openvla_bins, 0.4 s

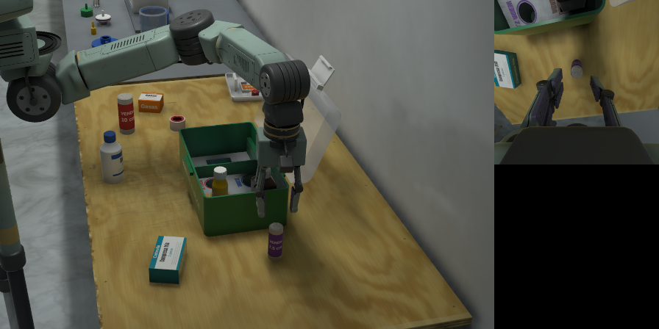R 57 71 1353, -3 86 51, 100 -2 8, 49. Base. Camera 883, 2 -86 -51

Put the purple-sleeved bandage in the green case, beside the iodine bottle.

128 129 128 128 128 128 103 128 128 128
